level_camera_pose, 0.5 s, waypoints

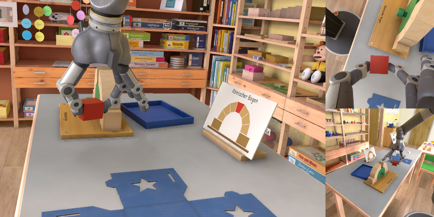R -135 204 706, -16 95 26, 84 -1 55, 38, tips 0 -34 175, 30 111 168, 0 28 177, -30 111 168. Base. Camera 1041, 2 28 96, 100 -7 0
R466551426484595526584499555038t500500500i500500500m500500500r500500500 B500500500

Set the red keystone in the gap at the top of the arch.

R465532449491595530595500531023t500521493i500495503m500467487r500488507
